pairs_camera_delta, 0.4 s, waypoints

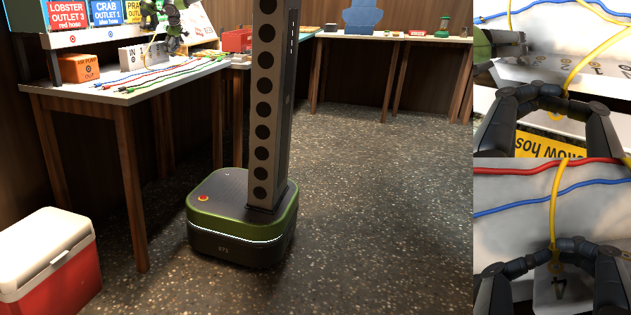R -333 -530 1782, -21 92 34, -32 27 -91, 5, tips 0 -8 124, 12 12 131, -12 15 131. L -413 -590 1647, -14 75 65, -44 54 -72, 0, tips 0 -7 113, 12 3 123, -12 -2 124. Base. Camera 1108, 1 -91 -42

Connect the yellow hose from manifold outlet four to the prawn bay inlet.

R: position x=-7 y=+3 z=+2 rotation rx=-0.3 ry=+0.2 rz=-0.5 grip=-5 thumb thumb_x=+0 thumb_y=+18 thumb_z=-14 index index_x=+0 index_y=-20 index_z=-13 middle middle_x=+0 middle_y=-22 middle_z=-14 | L: position x=-9 y=+4 z=+3 rotation rx=-0.3 ry=+0.2 rz=-0.5 thumb thumb_x=+0 thumb_y=-5 thumb_z=+4 index index_x=+0 index_y=+14 index_z=-5 middle middle_x=+0 middle_y=+16 middle_z=-7 | base forward=+0 left=+0 turn_left=+0.0
